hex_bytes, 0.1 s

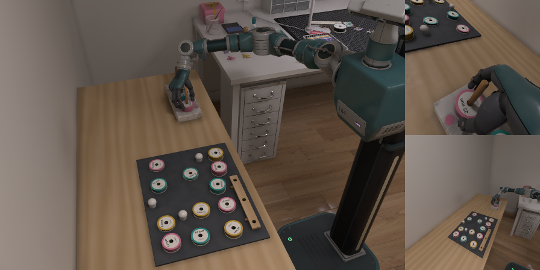R -90 883 1264, 25 94 -21, -64 0 -77, 54, tips 15 11 124, 24 80 125, 6 80 126, -10 42 56, -22 41 51. Base. Camera 948, -2 64 76, 100 3 0

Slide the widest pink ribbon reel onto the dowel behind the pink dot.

85180271C8078037F356C8008008008008188008008188008017F88147F77F8824800800800
